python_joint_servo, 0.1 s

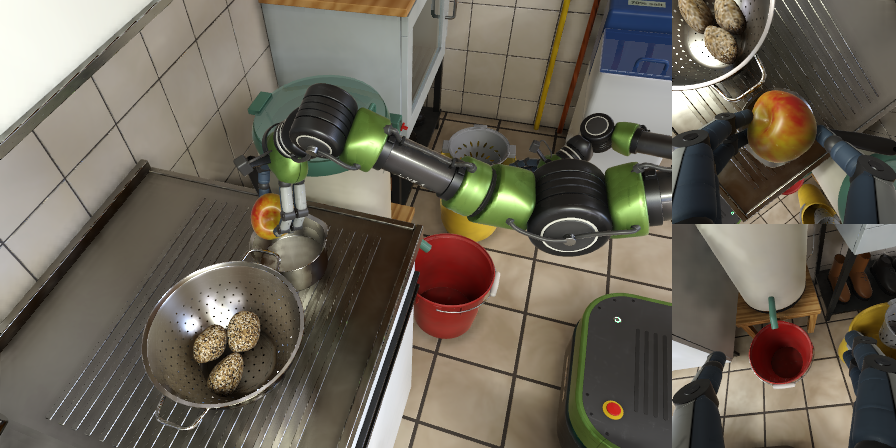R joints 17 -15 96 63 -64 38, 507 -224 607, 73 2 -69, -4 -100 -7, 126, tips 0 -75 146, 12 74 147, -12 74 147. L joints 8 62 55 22 -74 127, 860 316 987, 26 21 -94, 76 -65 7, 64, tips 0 41 145, 12 -41 146, -12 -40 147. Torso joints 477. Camera 501 808 1627, 30 -58 -76, -93 -35 -9
right.servo_j([0.292, -0.266, 1.679, 1.094, -1.112, 0.668])
right.gripper.move(0.126)
right.move_thumb(0.000, -0.075, 0.146)
right.move_index(0.012, 0.074, 0.147)
right.move_middle(-0.012, 0.074, 0.147)
left.servo_j([0.141, 1.077, 0.962, 0.377, -1.292, 2.219])
left.gripper.move(0.064)
left.move_thumb(0.000, 0.041, 0.145)
left.move_index(0.012, -0.041, 0.146)
left.move_middle(-0.012, -0.040, 0.147)
torso.move(0.477)

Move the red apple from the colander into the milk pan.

right.servo_j([0.293, -0.266, 1.679, 1.094, -1.112, 0.667])
left.servo_j([0.136, 1.061, 0.966, 0.371, -1.265, 2.238])
left.gripper.move(0.049)
left.move_thumb(0.000, 0.027, 0.143)
left.move_index(0.012, -0.028, 0.145)
left.move_middle(-0.012, -0.028, 0.146)
